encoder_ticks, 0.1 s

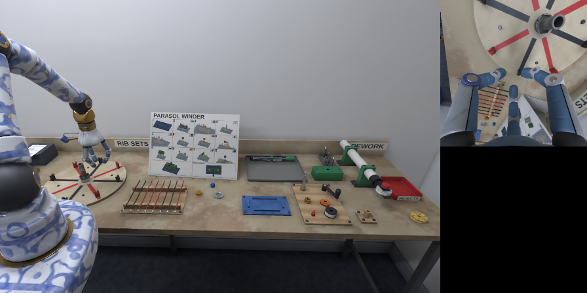R joints -33 33 -31 113 26 41 -3, 481 61 145, 0 1 -100, 98 -18 0, 31, tips 0 -24 147, 21 12 147, -20 12 147. Torso joints 590. Base. Camera -345 -481 681, 87 4 -49, 4 -100 -1
1675,2419,1699,3330,2338,2516,2015,31,0,-24,147,21,12,147,-20,12,147,590,0,0,2048

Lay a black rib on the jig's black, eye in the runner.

1678,2410,1631,3377,2381,2510,2173,32,0,-23,147,21,12,147,-21,12,147,590,0,0,2048
